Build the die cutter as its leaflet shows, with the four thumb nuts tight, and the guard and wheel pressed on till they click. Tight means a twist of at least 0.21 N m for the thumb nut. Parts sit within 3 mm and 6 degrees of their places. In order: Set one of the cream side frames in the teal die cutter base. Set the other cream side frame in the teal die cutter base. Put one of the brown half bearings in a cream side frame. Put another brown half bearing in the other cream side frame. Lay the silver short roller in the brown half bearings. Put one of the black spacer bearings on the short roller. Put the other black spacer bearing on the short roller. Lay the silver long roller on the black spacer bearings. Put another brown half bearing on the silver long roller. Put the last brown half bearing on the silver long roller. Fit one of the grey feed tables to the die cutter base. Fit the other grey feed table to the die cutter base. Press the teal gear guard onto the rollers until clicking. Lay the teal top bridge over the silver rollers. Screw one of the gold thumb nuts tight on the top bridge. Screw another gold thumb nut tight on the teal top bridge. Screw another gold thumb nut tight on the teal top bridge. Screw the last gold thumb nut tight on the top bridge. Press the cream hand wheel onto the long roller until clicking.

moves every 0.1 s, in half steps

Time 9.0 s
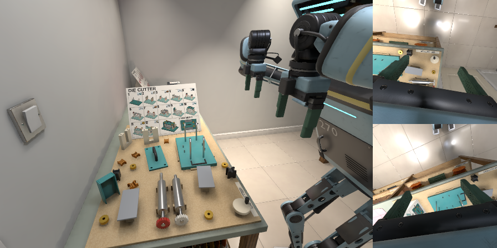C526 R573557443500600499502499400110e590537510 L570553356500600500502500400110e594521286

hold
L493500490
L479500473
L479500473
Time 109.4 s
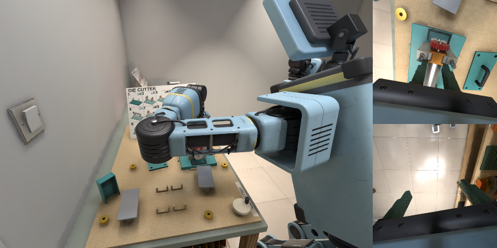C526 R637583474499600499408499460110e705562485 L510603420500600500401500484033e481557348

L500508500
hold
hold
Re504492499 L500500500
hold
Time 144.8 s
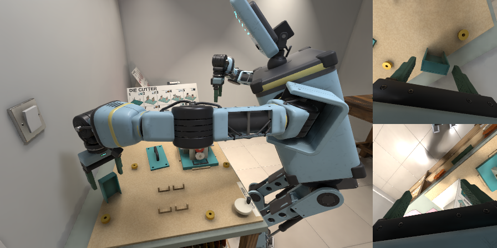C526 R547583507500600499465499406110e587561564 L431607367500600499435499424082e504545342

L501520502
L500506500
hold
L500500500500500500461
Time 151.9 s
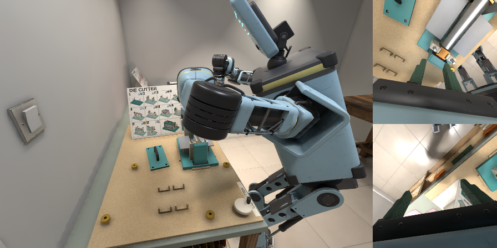C526 R547583507500600499465499406110e587561564 L508589410501600500582499558038e512530332

L453502517500426500500e491492519
L450508515500426500500e492490521
L450508515500428500500
L452508515500428500500
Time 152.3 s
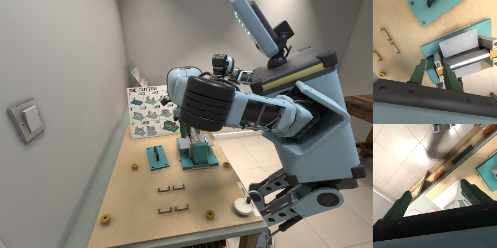C526 R547583507500600499465499406110e587561564 L498590413501600500537499593038e510529336

L453506517498428501500
L453508517498426501500e490492528
L452508515501426502500e493490525
L452506515501428502500e491496526
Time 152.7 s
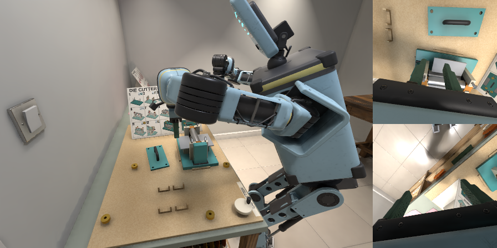C526 R547583507500600499465499406110e587561564 L488592416500600500488500599038e508528342

L453506517500428500500e490498528
L453508517500426500500e489498533
L453508517500426500500e491496532
L452508515500426500500e491498532
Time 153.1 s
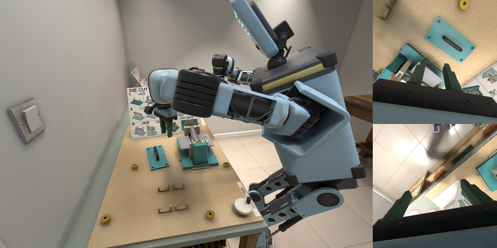C526 R547583507500600499465499406110e587561564 L476593420500600500431500573038e506527349

L452510515500426500500e490502535
L455514516500426500500e490504535
L458522513498428501500e491506532
L466532511498428501500e491508532
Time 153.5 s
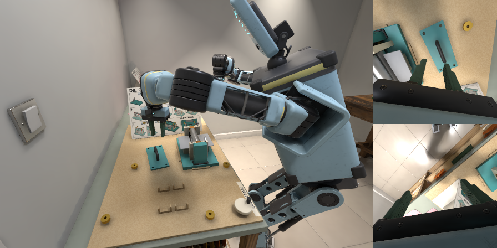C526 R547583507500600499465499406110e587561564 L466597424500600500403501524038e504528357

L475542508500428500500
L485542505501434502500
L490534503501446502500
L496522501500464500500
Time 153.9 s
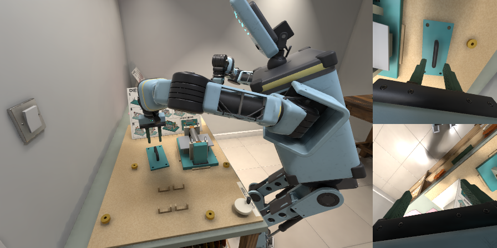C526 R547583507500600499465499406110e587561564 L462605425500600500403500475038e502532361

L500508500
hold
L500500500
hold
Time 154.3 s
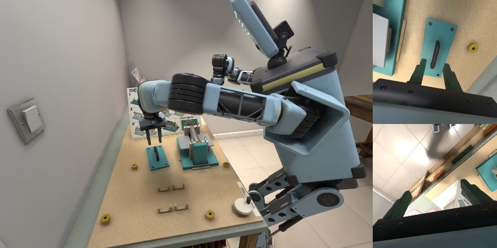C526 R547583507500600499465499406110e587561564 L462606425500600500405500469038e502532361

L500516500e499500504
L500542500501500502500
L500556500
L499554498
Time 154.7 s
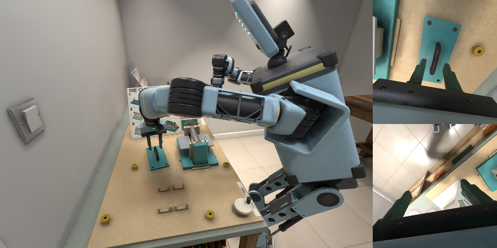C526 R547583507500600499465499406110e587561564 L462616425500600500405500469038e501535362

L500538500
L500516500
hold
hold
L500500500500500500462
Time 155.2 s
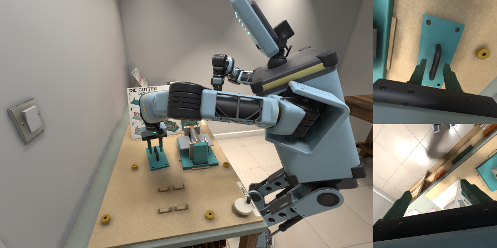C526 R547583507500600499465499406110e587561564 L462619425499600500405499469038e500538362

hold
hold
hold
hold
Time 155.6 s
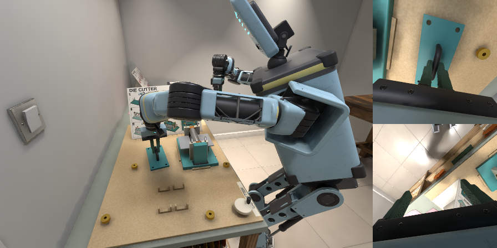C526 R547583507500600499465499406110e587561564 L462619425499600500405499469012e500538362

hold
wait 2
L500472500
L500442500e509466495
L501410502501500502500e513452494
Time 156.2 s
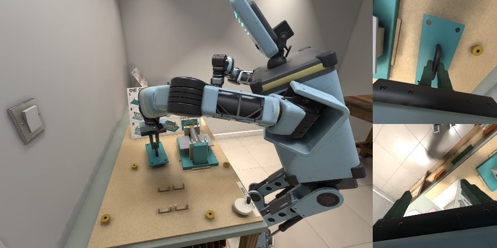C526 R546583507500600499465499406110e587561564 L462611425499600500405499469012e501534362

L503394501e516452491
L504382501500502500500e518452490
L516384499499504498500e520450492
L545398503500508500500e524450482
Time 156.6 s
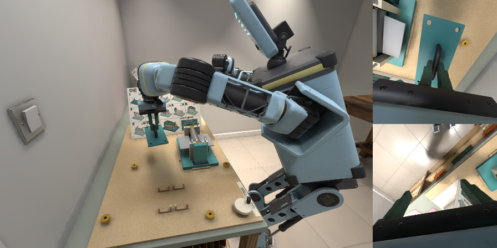C526 R546583507500600499465499406110e587561564 L465586425499600500404499471012e505523359

L577422506500510500500
L603452508500510500500e518480463
L615480506499512498500e513490467
L617498506499512498500e513488475
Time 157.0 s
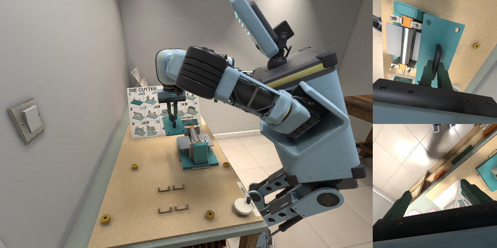C526 R547583507500600499465499406110e587561564 L488577426499600500402499480012e509517352

L611506508501510497500e507498481
L581526506501506497500e493520490
L543538504500504500500
L519530500
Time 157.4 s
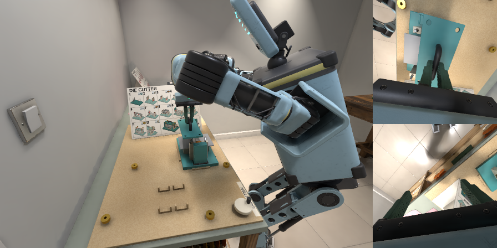C526 R547583507500600499465499406110e587561564 L502582427499600500401499484012e509519350

L506510500
hold
hold
L510502514
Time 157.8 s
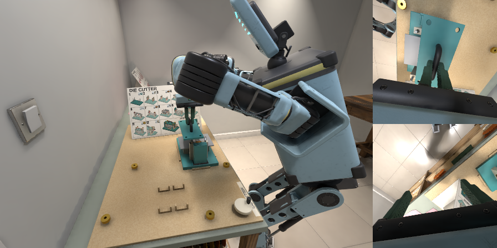C526 R547583507500600499465499406110e587561564 L503584427499600500401499484012e509520350

L521506527
L526506532499500498500
L524506530
L517508520
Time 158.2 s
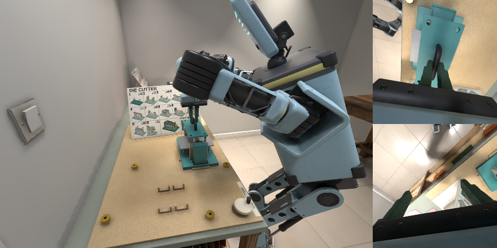C526 R547583507500600499465499406110e587561564 L508586434500600499401500484012e507519356

L509510508
L503512503
L500512500
L500506500
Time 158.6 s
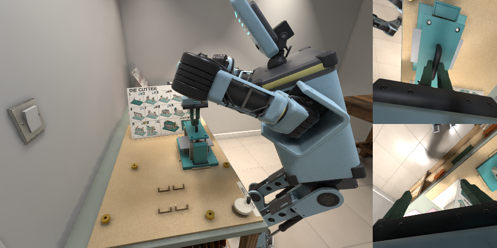C526 R547583507500600499465499406110e587561564 L509588434500600500401500484012e507520358

hold
hold
L500506500e501498502
L500516500e499502503
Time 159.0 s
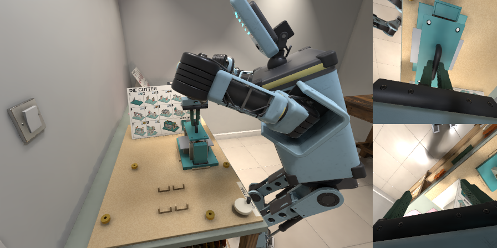C526 R547583507500600499465499406110e587561564 L509590435500600500401500484012e507520358

L500520500e497506503
L500518500e497506503
L502510499
hold
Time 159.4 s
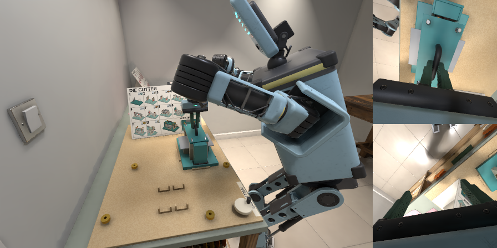C526 R547583507500600499465499406110e587561564 L509593434500600500401500484012e506521358

hold
hold
L500500500500500500518
hold
hold
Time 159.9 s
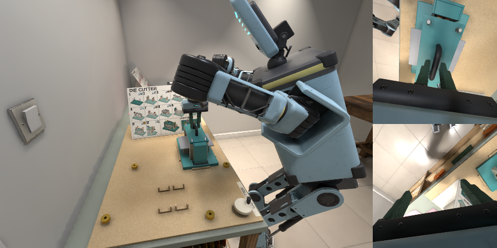C526 R547583507500600499465499406110e587561564 L509593434500600500401500484022e506521359

hold
L500496500
L497468499500494500500
L493442492500486500522
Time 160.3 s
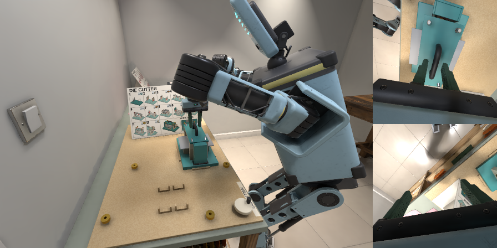C526 R547583507500600499465499406110e587561564 L509590434500600500402500482030e507520358

L472444465500464500500
L446464435499444498500e522490435
L430486415499434498500e520512421
L426504408500434500500e513536421
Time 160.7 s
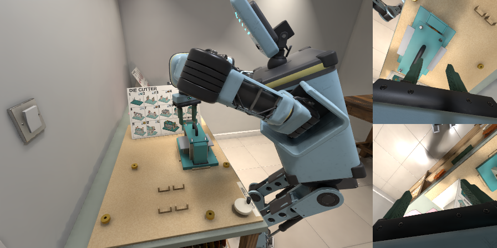C526 R547583507500600499465499406110e587561564 L499581422501600500415500447052e511519345

L426512408500434500500
L426510408498434501500
L426512408498434501500
L426510408498434501500e516540449
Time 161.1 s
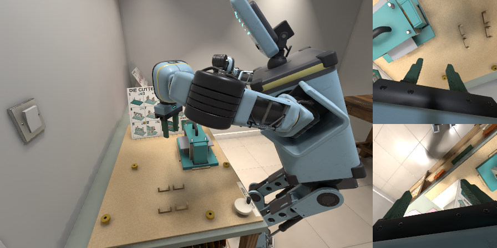C526 R547583507500600499465499406110e587561564 L484583404501600500446500416052e514527331

L426512408500434500500e515532460
L426512408500434500500
L426510410498436501500
L426510408498434501500
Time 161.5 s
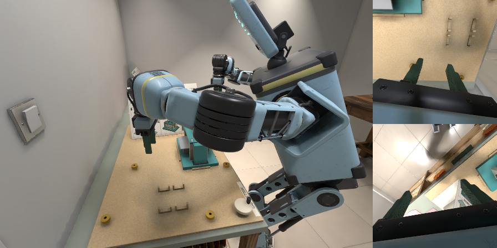C526 R547583507500600499465499406110e587561564 L465586381501600501501501400052e517533323

L424510408498434501500
L426512408498434501500e495504504
L426512410498436501500e491500511
L425514412498436501500e483510520
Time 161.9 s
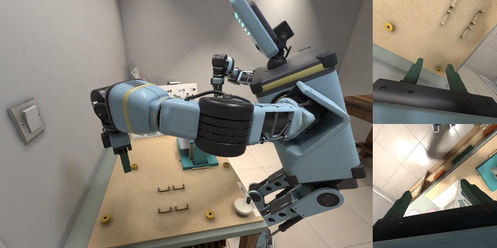C526 R547583507500600499465499406110e587561564 L449588360501600500549500413052e517535323

L428534415498434501500e475516529
L438556427499434503500
L457580448499434503500
L475598472499438503500
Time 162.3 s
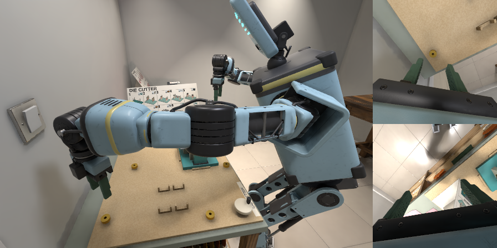C526 R547583507500600499465499406110e587561564 L436600344501600500586499449052e511541329

L488590489498450501500
L496566499500464500500
L499536503501480502500
hold
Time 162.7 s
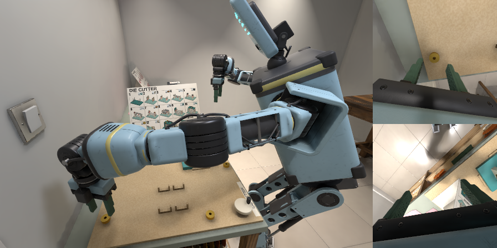C526 R547583507500600499465499406110e587561564 L434615343501600500597499476052e510548330

hold
hold
L499524503e496500508
L499546504e493510511
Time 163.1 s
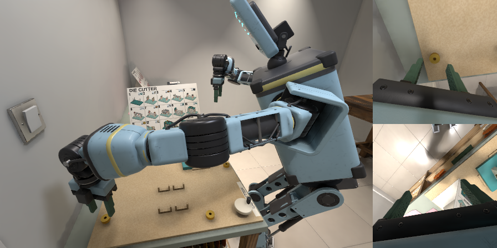C526 R547583507500600499465499406110e587561564 L434616343500600501597500476052e509548331

L499548503498500501500e494518508
L500540500e495522504
L500522500e497510503
L500508500e500504500
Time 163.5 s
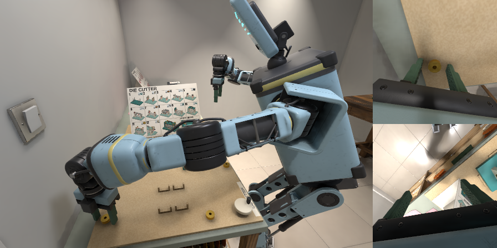C526 R547583507500600499465499406110e587561564 L434626343500600500597500476052e508551332

hold
L500500500500500500461
L500500500
hold
hold
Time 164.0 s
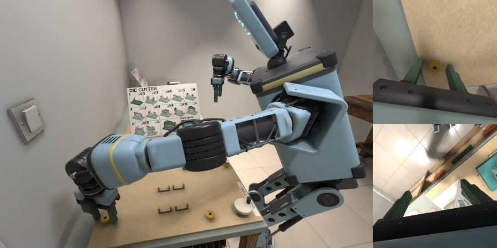C526 R547583507500600499465499406110e587561564 L434626343500600500597500476052e508551332

hold
hold
hold
hold
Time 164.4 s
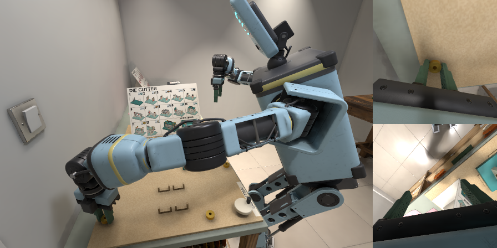C526 R547583507500600499465499406110e587561564 L434626343500600500597500476025e508551332

hold
hold
L500474500
L500442500
L501412502
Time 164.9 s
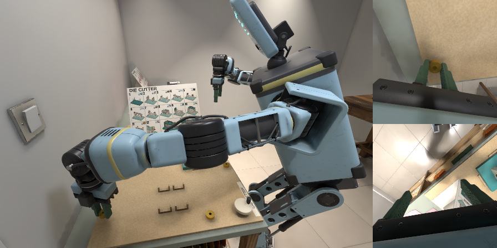C526 R547583507500600499465499406110e587561564 L434617343500600500597500476025e509549331

L501396502e507454496
L506388506502502499500e510448497
L515388514502506499500
L539406532499508498500
